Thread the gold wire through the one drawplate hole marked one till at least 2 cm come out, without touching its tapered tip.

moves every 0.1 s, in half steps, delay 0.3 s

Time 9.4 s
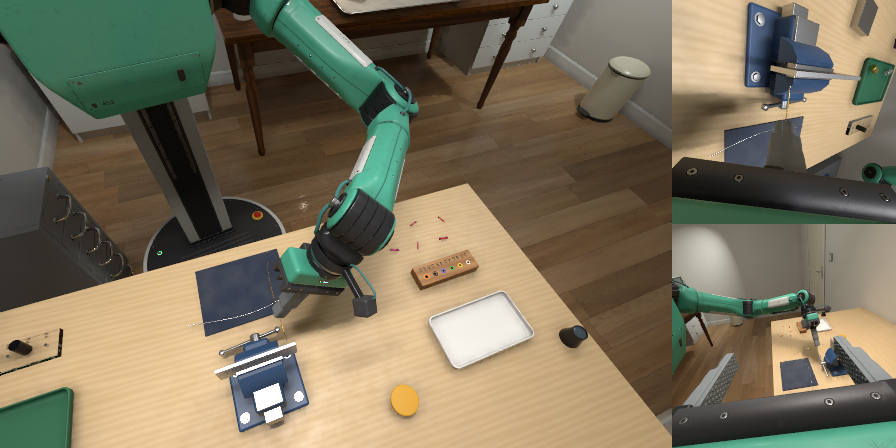C553 R380567305595513528529495404110e300635338 L481635305445579473424439476000e533609408

L501496494
L502496496
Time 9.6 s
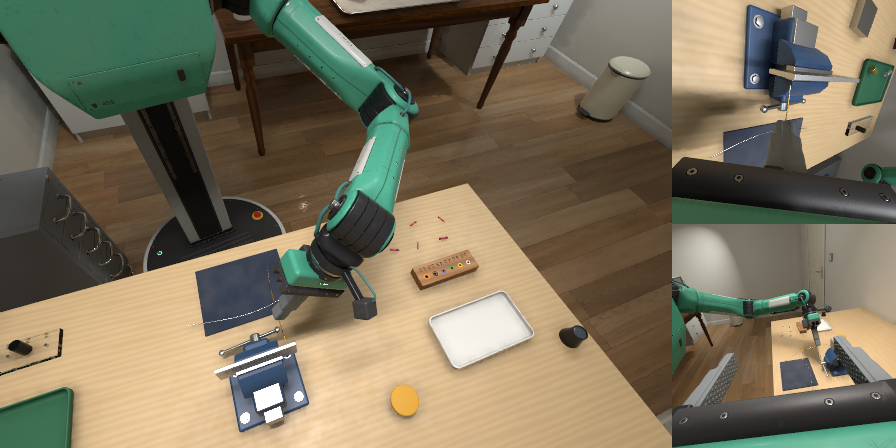C553 R380567305595513528529495404110e300635338 L481635303445579473425439476000e533609407

L504498496
L504500496
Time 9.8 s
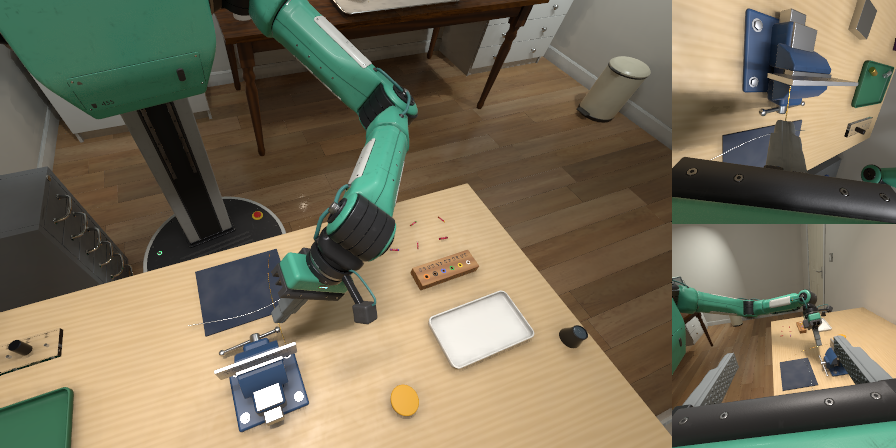C553 R380567305595513528529495404110e300635338 L481635302445579473425439476000e532609406

hold
L500498502
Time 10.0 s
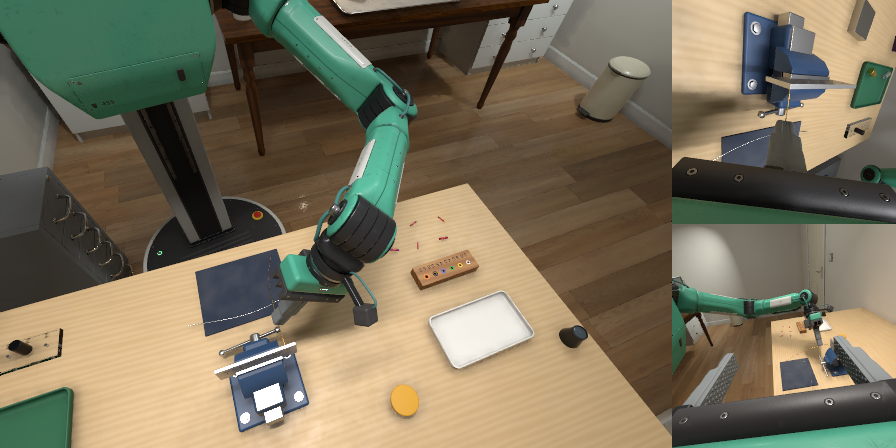C553 R380567305595513528529495404110e300635338 L481635301445579473424439476000e532608406

hold
hold
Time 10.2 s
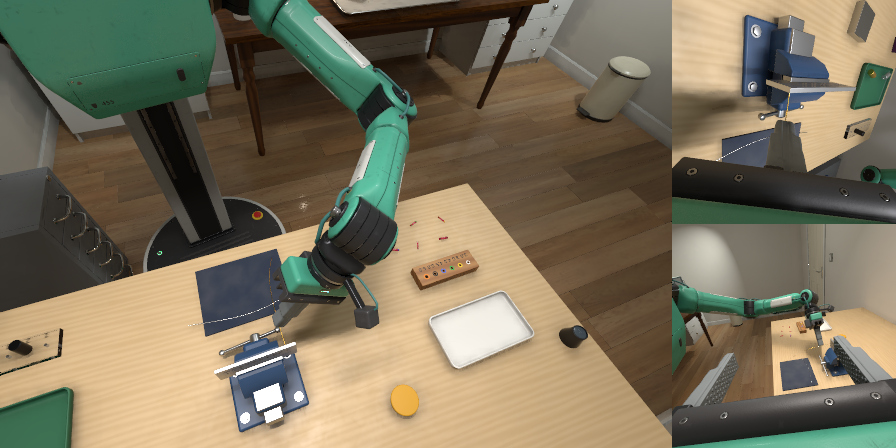C553 R380567305595513528529495404110e300635338 L482635301445579473424439476000e532608405

L502498498
L505498493502500498500
L507498489504500498500
L507498485504500496500
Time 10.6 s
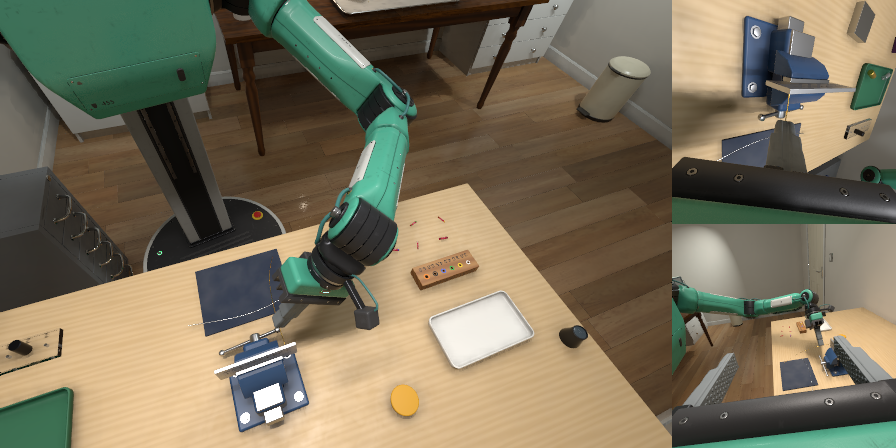C553 R380567305595513528529495404110e300635338 L482635301445579473424439476000e532608405

L507496483504500496500
L507496485506498495500
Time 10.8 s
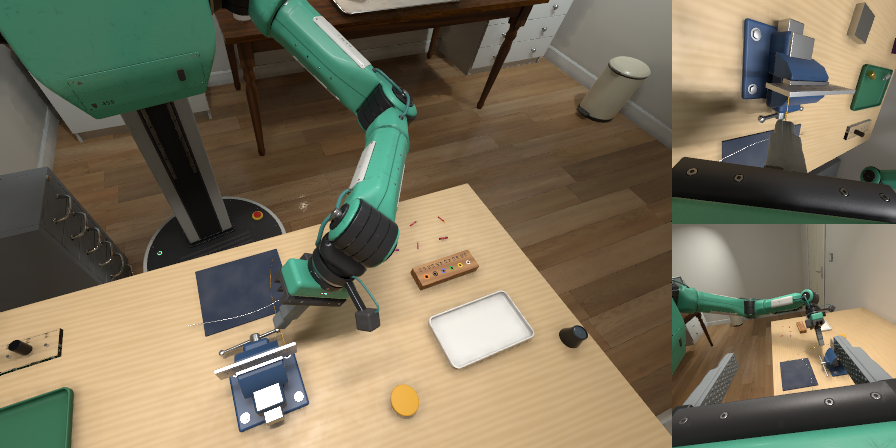C553 R380567305595513528529495404110e300635338 L482635300445579474424439476000e531608404

L507498487506498495500
L507498487504500496500
